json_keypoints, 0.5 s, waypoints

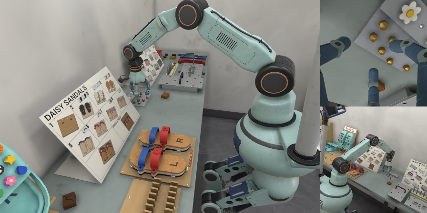R 548 -175 52, -5 -5 -100, 14 -99 4, 63, tips 0 -47 146, 31 18 146, -31 18 146. Base. Camera 201 724 587, 21 -81 -54, -97 -24 -1
{"arm": {"points": [554.6, -169.8, 171.8, 542.4, -134.3, 50.5, 554.0, -216.3, 53.7], "thumb": [0.0, -46.8, 146.4], "index": [30.9, 17.8, 146.5], "middle": [-31.1, 17.8, 146.4]}, "base": [0.0, 0.0, 0.000]}

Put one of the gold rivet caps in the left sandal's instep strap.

{"arm": {"points": [554.1, -169.8, 155.1, 543.1, -136.6, 33.6, 554.2, -215.0, 37.1], "thumb": [0.0, -35.8, 146.3], "index": [21.9, 12.8, 146.5], "middle": [-41.0, 23.8, 146.4]}, "base": [0.1, 0.1, 0.000]}
